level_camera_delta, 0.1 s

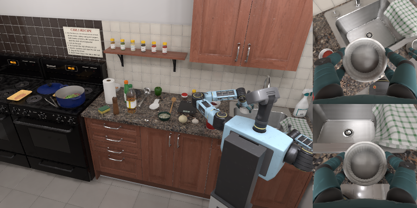R 963 1129 1393, 21 68 71, 96 -2 -27, 78, tips 18 -47 131, 19 48 131, -19 46 131, -19 -45 131. L 692 953 1555, 44 79 43, 70 0 -72, 75, tips 19 46 131, 19 -45 131, -19 -45 131, -19 45 131. Base. Camera 1161, 0 51 86, 100 0 0

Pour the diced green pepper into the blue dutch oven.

R500508500500500500486t500508501i500488501m500488500r500512500 L500499500500500500485t500467495i500547488m500548487r500452487 B500500500
